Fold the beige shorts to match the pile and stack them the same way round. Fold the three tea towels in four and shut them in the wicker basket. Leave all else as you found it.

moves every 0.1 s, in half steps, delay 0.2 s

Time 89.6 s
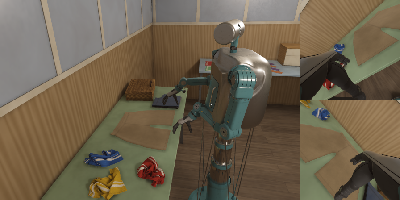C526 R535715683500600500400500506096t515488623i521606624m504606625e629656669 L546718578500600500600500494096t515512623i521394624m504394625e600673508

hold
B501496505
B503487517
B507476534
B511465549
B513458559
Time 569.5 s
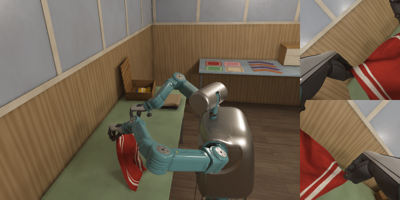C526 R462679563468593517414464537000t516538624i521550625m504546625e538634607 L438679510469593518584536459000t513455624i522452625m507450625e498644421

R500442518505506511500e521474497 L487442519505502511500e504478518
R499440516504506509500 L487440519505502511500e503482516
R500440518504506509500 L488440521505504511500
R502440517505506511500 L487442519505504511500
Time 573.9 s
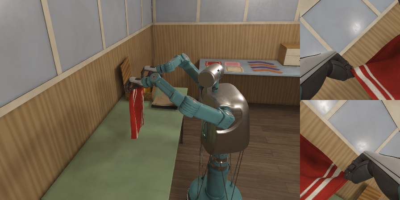C526 R478639644446581521424442529000t516538624i521550625m504546625e558622691 L457639587445581521576559472000t513455624i522452625m507450625e543634513

B490440517
B490444516
B491450515
B492458512
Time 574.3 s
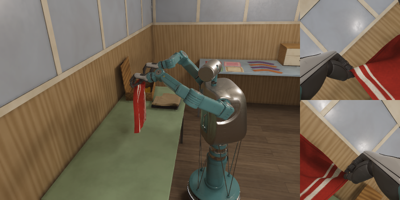C526 R481639664444581518423442525000t516538624i521549625m504546625e558622715 L463639606444581517577559476000t513455624i522452625m507450625e553634536

B494468509
B496478506
B498489503
hold
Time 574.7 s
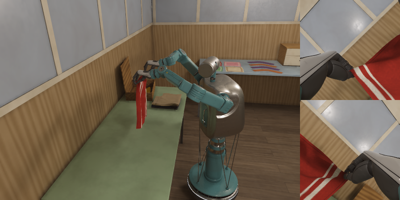C526 R483639678444581516422442522000t516538624i521549625m504546625e558622732 L467639619443581515578559479000t513455624i522452625m507450625e560634553

hold
hold
hold
hold
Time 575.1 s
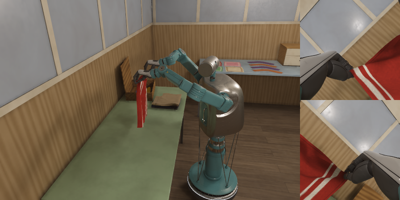C526 R483639679444581515422442522000t516538624i521549625m504546625e558622734 L467639620443581515578559479000t513455624i522452625m507450625e561634555

hold
hold
hold
hold
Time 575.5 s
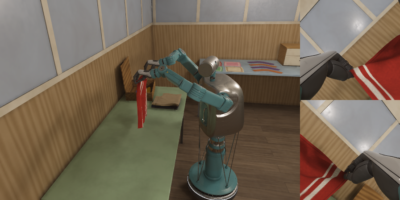C526 R483639679444581515422442522000t516538624i521549625m504546625e558622734 L467639621443581515578559479000t513455624i522452625m507450625e561634555

hold
hold
hold
hold
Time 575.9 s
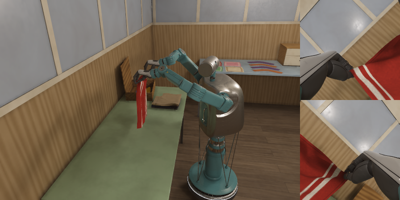C526 R483639679444581515422442522000t516538624i521549625m504546625e558622734 L467639621443581515578559479000t513455624i522452625m507450625e561634555

hold
hold
hold
hold
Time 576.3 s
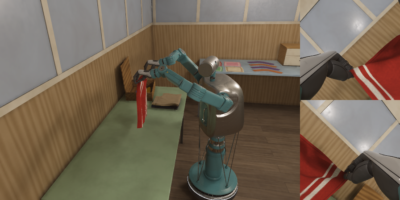C526 R483639679444581515422442522000t516538624i521549625m504546625e558622734 L467639621443581515578559479000t513455624i522452625m507450625e561634555

hold
hold
hold
hold
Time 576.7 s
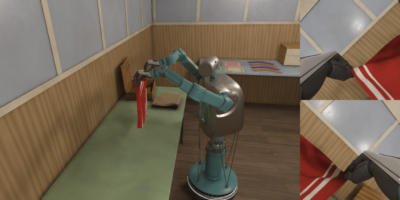C526 R483639679444581515422442522000t516538624i521549625m504546625e558622734 L467639621443581515578559479000t513455624i522452625m507450625e561634555

hold
hold
hold
hold
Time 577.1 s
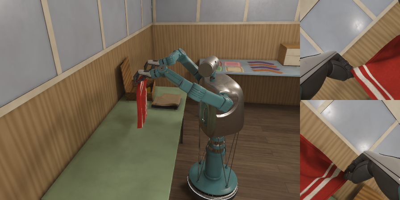C526 R483639679444581515422442522000t516538624i521549625m504546625e558622734 L467639621443581515578559479000t513455624i522452625m507450625e561634555

hold
hold
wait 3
R498508501 L498508501
R496518502499500498500 L496518500499500498500
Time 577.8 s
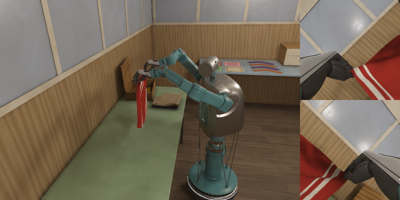C526 R483639679444581515422442522000t516538624i521549625m504546625e558622734 L467639621443581515578559479000t513455624i522452625m507450625e561634555

R493528503498500496500 L493528499498500496500
R490534503498498496500 L493534499500500496500
R490538503500498496500 L492538502500498496500
R491538504500498496500 L492540502499498494500
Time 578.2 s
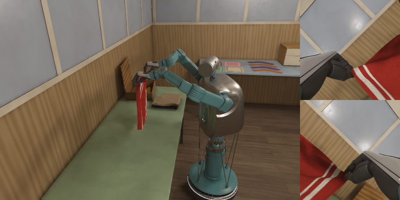C526 R482643680445582515421443522000t516538624i521549625m504546625e557623735 L466643621444582514579558479000t513455624i522452625m507450625e560635555

R491540504498500496500 L492540502497500495500
R491540504498500496500e493510503 L491538500498500496500
R490538503500498496500 L491538500500500496500
R492538502499498494500 L493538499500500496500
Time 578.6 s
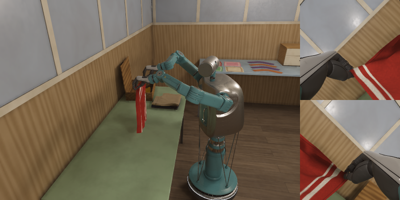C526 R480652680447584514419446522000t516538624i521549625m504546625e554627736 L465652621447584513581554479000t513455624i522452625m507450625e558638555

R493540503 L494540501497500495500e495508503
R495540503498500496500 L497538499497498495500e496506502
R503538501497500495500 L503536496499498494500e498508496
R510536497499498494500 L508538494499500494500e500510491
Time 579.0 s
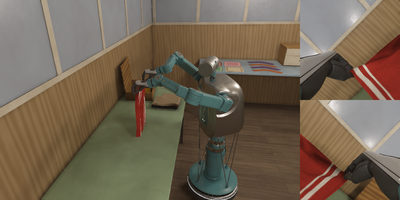C526 R479661681450586513417448521000t516538624i521549625m504546625e553629737 L463661621450586512583551478000t513455624i522452625m507450625e556641555

R517534494499500494500 L516534492499500494500
R521532492499500494500 L523532491499500494500
R524528491497500495500 L524528491497500495500
R525528492497500495500 L524530491497500495500
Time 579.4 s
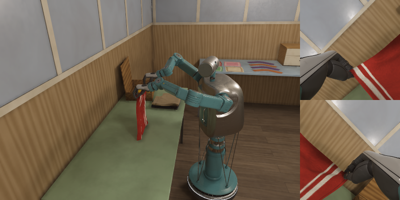C526 R481668680454588512415452522000t516538624i521550625m504546625e551632738 L466668620454588512585548479000t513455624i522452625m507450625e556643553

R525530492499500494500e496502497 L525530492499500494500
R525530492498500492500e498498496 L524530491499500494500
R524528491498500492500 L524528491499500494500
R524528491499500494500 L525528492497500493500
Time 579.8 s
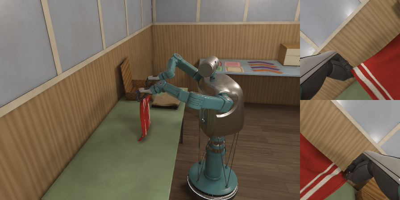C526 R487675678457590511413456522000t516539624i521550625m504546625e550633738 L471675618458590511587544478000t513455624i522452625m507450625e558645550

R524530491499500494500 L525530492497500493500
R525528492498500492500 L526528490498500492500
R527528491498500492500 L526528490498500492500
R527528491498500492500 L525528492498500492500
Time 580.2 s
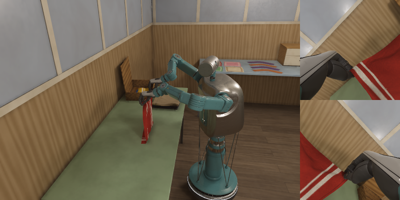C526 R492681676462592510411461522000t516539624i521550625m504546625e549634737 L477681616462592509589539477000t513455624i522452625m507450625e560646546

R525528492498500492500 L525528492498500492500
R525528492498500492500 L525528492498500492500
R526528490498500492500 L526528490498500492500
R526528490497500493500e496502491 L527528491498500492500e510500489
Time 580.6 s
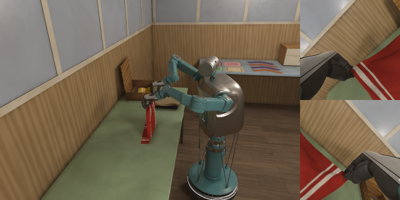C526 R498687675467594508409466523000t516539624i521550625m504546625e548636736 L483687614467594508591534477000t513455624i522452625m507450625e561648543

R525528492497500493500 L527528491498500492500
R525528492498500492500 L525526492497500493500
R527528491498500492500 L524528491497500493500
R526528490498500492500 L524528491498500492500
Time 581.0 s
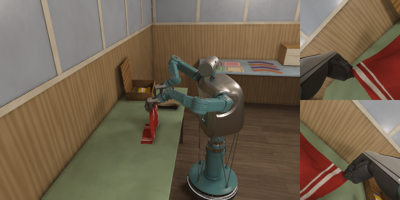C526 R504693673472596507407472524000t516539624i521550625m504546625e547637735 L489693612472596507593529477000t513455624i522452625m507450625e563649541

R525528492499500494500 L526528490498500492500
R525528492499500494500 L527528491498500492500
R526528490498500492500 L527528491498500492500
R526528490498500492500 L524528491498500492500
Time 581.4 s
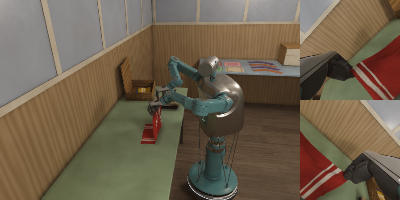C526 R510699671477597506406476524000t516539624i521550625m504546625e545639733 L494699610478597506594523476000t513455624i522452625m507450625e565650538

R527528491498500492500 L524528491498500492500
R525528492498500492500e494506487 L527528491497500493500
R525528492498500492500 L527528491497500495500e507504492
R526528490497500495500 L524528491499500494500e507504492
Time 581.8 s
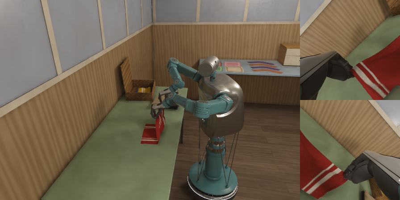C526 R515705669483598504405482524000t516539624i521550625m504546625e543641731 L500705608483598505595518476000t513455624i522452625m507450625e566653536

R526528490497500495500 L525526492498500492500e505506493
R525528492498500492500 L527528491498500492500e505508493
R525528492498500492500 L526530490498500492500
R526528490499500494500 L526528490499500494500
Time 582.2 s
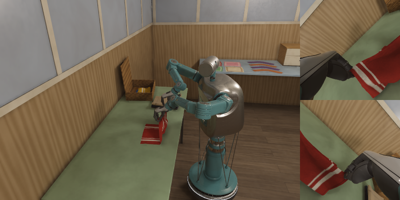C526 R521711667487599503404487524000t516539624i521550625m504546625e541643728 L506711607488599503596513476000t513455624i522452625m507450625e568654534

R527528491499500494500 L527528491497500495500
R525528492498500492500 L524528491497500495500
R519522493 L519522493499500494500
R515516495498500496500 L515516495499500494500
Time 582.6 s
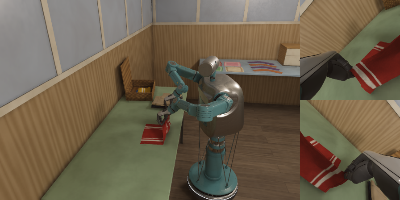C526 R527717665492600502403492524000t516539624i521550625m504546625e539646725 L512717605492600502597508476000t513455624i522452625m507450625e569656532

hold
R502504499 L502504499
hold
L500500500
